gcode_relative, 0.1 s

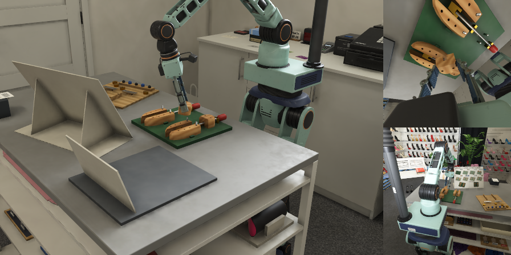R 540 -5 115, -24 12 -96, -67 -74 8, 55. Base. Camera 1461 1073 638, -61 -68 -40, -75 66 1

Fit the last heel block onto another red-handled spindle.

G91 G1 X-13.7 Y-20.7 Z-3.2 A1.0 B1.5 C6.8 S45.9
